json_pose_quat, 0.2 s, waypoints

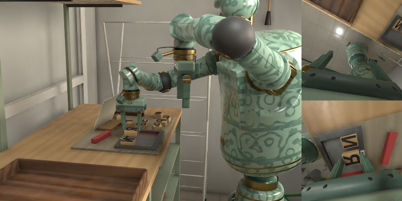R 491 -113 72, -1 -1 -100, 97 -23 0, 50. L 333 185 254, 0 0 -100, 0 -100 0, 110. Camera 485 1246 494, -5 -97 -22, -100 5 0
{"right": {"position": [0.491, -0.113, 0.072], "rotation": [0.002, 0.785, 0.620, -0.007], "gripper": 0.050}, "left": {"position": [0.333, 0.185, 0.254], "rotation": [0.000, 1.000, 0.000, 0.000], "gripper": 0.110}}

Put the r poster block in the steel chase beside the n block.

{"right": {"position": [0.491, -0.111, 0.072], "rotation": [0.002, 0.785, 0.620, -0.005], "gripper": 0.042}}
